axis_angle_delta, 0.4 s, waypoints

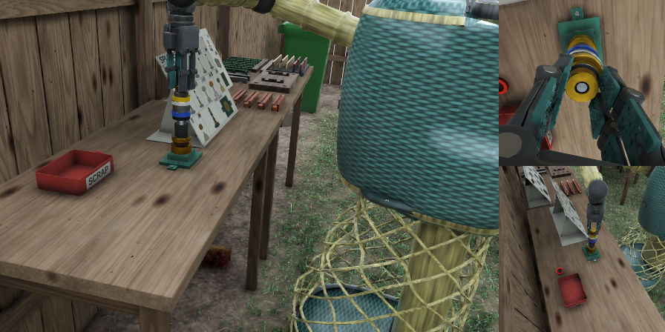R 586 217 1025, 0 0 -100, -97 24 0, 30. Base. Camera -53 1209 1304, 36 -84 -40, -91 -42 6

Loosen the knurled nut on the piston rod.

position: 0.0 -0.1 -0.3; rotation: -0.12 -0.02 0.99 2.6; gripper: 4.1
base: 0.0 0.0 0.0
